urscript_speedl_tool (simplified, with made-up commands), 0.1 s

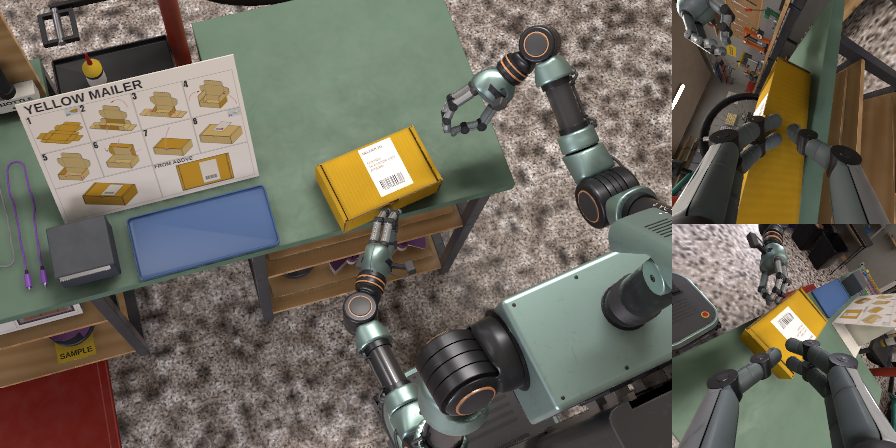R 291 1569 773, -62 66 -42, -78 -53 32, 4, tips 0 -11 146, 12 10 147, -12 9 147. L 180 1699 623, 31 19 93, 27 92 -28, 4, tips 0 11 145, 12 -10 147, -12 -9 147. Base. Camera 2583, 3 94 34, 100 -4 0

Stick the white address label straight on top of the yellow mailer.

right: speedl(in_tool([0.000, 0.000, 0.000, 0.00, 0.00, 0.00]), a=5)
right: rq_move(248)
right: set_thumb([0.000, 0.000, 0.000])
right: set_index([0.000, 0.000, 0.000])
right: set_middle([0.000, 0.000, 0.000])
left: speedl(in_tool([-0.027, -0.024, 0.036, 0.00, 0.00, 0.00]), a=5)
left: rq_move(246)
left: set_thumb([0.000, 0.000, 0.000])
left: set_index([0.000, 0.000, 0.000])
left: set_middle([0.000, 0.000, 0.000])
set_base([0.000, 0.000, 0.00])
